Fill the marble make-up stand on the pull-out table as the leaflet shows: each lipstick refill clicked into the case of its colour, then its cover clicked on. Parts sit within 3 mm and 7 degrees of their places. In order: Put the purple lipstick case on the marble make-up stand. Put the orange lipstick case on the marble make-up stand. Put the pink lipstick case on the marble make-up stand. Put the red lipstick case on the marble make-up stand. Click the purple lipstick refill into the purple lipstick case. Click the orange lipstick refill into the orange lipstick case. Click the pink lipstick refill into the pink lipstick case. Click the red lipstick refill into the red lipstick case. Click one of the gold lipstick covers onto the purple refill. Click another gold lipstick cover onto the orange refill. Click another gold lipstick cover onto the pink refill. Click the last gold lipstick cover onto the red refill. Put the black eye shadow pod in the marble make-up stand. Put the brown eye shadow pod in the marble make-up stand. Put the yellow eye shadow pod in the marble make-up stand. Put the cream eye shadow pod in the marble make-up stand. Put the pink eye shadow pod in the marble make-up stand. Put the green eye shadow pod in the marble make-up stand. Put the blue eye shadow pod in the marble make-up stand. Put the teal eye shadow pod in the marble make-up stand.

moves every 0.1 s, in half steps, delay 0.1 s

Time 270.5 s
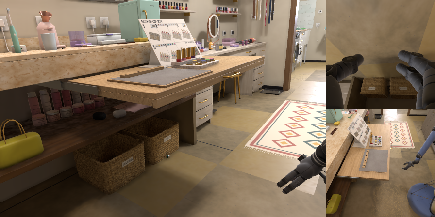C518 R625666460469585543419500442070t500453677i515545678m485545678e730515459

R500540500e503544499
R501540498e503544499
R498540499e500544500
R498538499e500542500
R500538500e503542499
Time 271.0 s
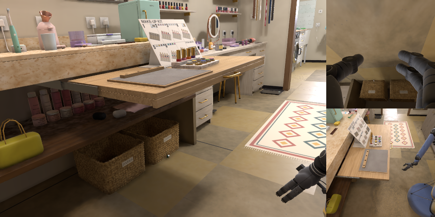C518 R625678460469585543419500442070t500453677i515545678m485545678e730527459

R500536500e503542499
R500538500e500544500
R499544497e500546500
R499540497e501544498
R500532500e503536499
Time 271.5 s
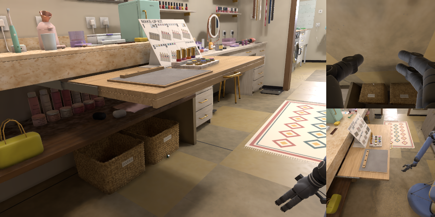C518 R625688460469585543419500442070t500453677i515545678m485545678e730538459

R500530500e502534501
R500538500e500542500
R500538500e501544498
R500534500e503538499
R499534497e500538500
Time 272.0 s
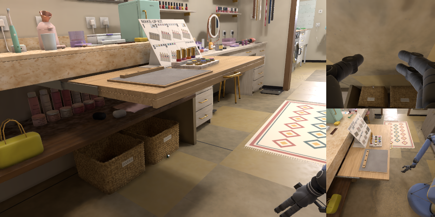C518 R625699460469585543419500442070t500453677i515545678m485545678e731548459

R499532497e500538500
R500534500e502540501
R500540500e503544499
R500538500e500542500
R500538500e500542500
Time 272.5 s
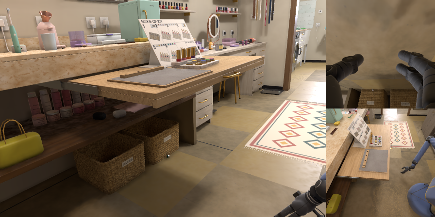C518 R625710460469585543419500442070t500453677i515545678m485545678e731559459

R500540500e500546500
R500540500e501546498
R498536499e503542499
R498528499e502536501
R501522498e502528501
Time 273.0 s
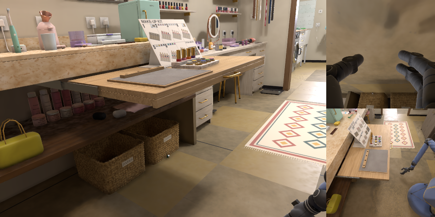C518 R625720460469585543419500442070t500453677i515545678m485545678e731570459

R500516500e502520501
R500510500e500514500
Re503508499
hold
hold
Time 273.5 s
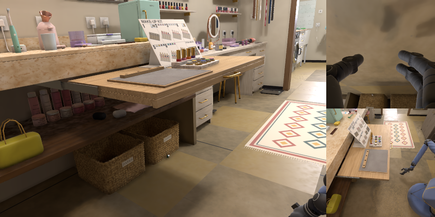C518 R625722460469585543419500442070t500453677i515545678m485545678e731572459

hold
R496496505501506503500t500508500i500492500m500493500
R494490513500512506500t500512500i500488500m500488500e522518486
R492482525497520509500t500512500i500488500m500488500e544532470
R488474536497530514500t500513500i500488500m500488500e556548460
R483468545497542520500t500513500i500488500m500488500e556562453
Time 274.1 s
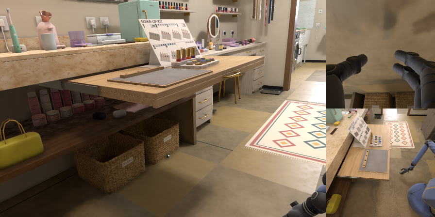C518 R623720464470584545413495452048t500464677i515534678m485534678e739579454

R479462556496550524500t500512500i500488500m500488500e550570452
R479458563495552526500t500503499i500498500m500498500
R479460563497552528500t500506498i500495499m500496499
R474460563498552531500t500502500i500499500m500499500
R477462562498552531500t500505499i500496499m500496499e489518502
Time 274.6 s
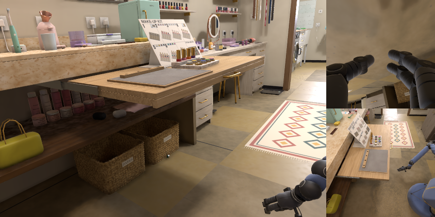C518 R617709482474579556405468502023t500478676i515523678m485523678e744590447

R477462562499550534500t500507498i500495499m500494499e484516503
R476462564499550534500t500501500i500499500m500500501
R475464561499550534500t500502500i500498500m500499500
R475466561501550534500t500496502i500501501m500501501
R477468562502548537500e481530500
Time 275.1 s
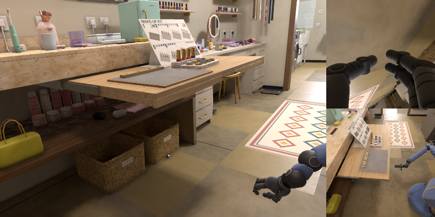C518 R611700497478574564427444540017t500481676i515520677m485521678e740596448

R477470562502548539500e483530501
R475472561502546539500e482536498
R475474561504546539500e480538497
R475476561505544542500e480538495
R477478562505544542500e478538497
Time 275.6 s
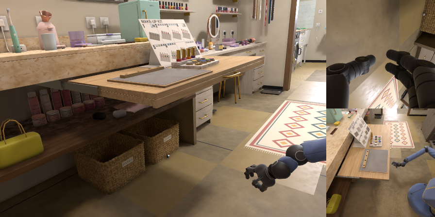C518 R604693517483566573481425563020t500479677i515521678m485521678e734606448

R475478561505542542500e475536498
R475480561507542542500e473534499
R475482561506540544500e470530500
R477482562508540545500e468528502
R477484562507540547500e465526505
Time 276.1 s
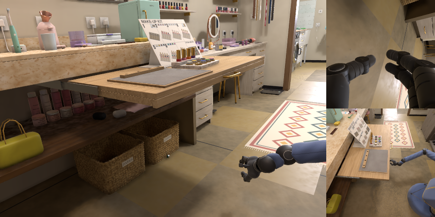C518 R598688534489558581538428558020t500479677i515521678m485521678e726617447

R475486561509536547500
R475486561510534546500
R476488557511534544500
R477488549510528539500e457518509
R482488540508522532500e465510509
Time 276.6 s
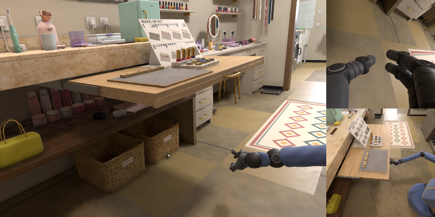C518 R592685551494550586580451535020t500479677i515521678m485521678e715624448

R488492528507516523500
R492494516506510515500
hold
hold
R500496500
